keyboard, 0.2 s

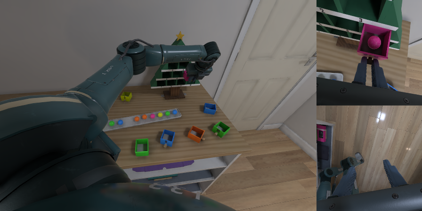R 461 372 -195, 0 100 -1, 56 -1 -83, 60. L 187 317 586, -7 84 53, 99 0 13, 12. Base. Head 41 41. Camera 490, 0 65 76, 100 0 0

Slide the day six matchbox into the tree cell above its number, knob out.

L> a2 f1 w15 x3
